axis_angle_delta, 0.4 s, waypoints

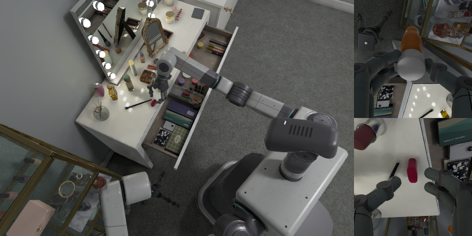R 768 50 819, 2 36 -93, -99 -14 -8, 33, tips 0 -26 145, 12 24 146, -12 24 146. L 490 421 928, 24 18 -95, 79 53 30, 28, tips 0 22 145, 12 -23 146, -12 -23 146. Camera 346 321 1727, 26 -28 -92, -69 -72 2

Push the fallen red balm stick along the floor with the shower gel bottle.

right position: 0.0 0.0 0.0; gripper: 3.3; thumb: 0.0 0.0 0.0; index: 0.0 0.1 0.0; middle: 0.0 0.1 0.0
left position: -7.9 9.9 -9.4; rotation: 0.03 -0.78 0.63 11.0; gripper: 1.3; thumb: 0.0 -2.7 -1.3; index: 0.0 2.3 -0.9; middle: 0.0 2.1 -0.8
